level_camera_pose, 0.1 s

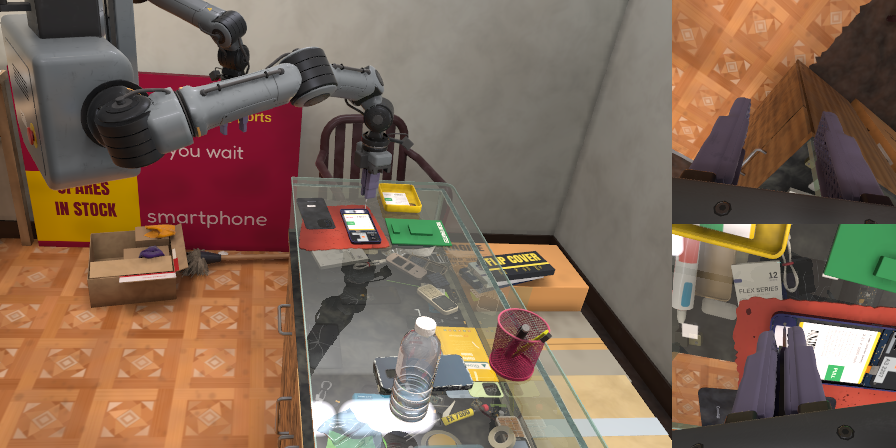R 148 698 1387, 0 100 0, 48 0 -88, 9. L -235 662 1649, 0 100 -1, 83 0 56, 50. Base. Camera 1723, 5 50 87, 100 -9 0
R537674597500600500548500412009 L441665662500600499583500556050 B500500500

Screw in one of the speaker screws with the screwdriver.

R537675597500600500585500447000
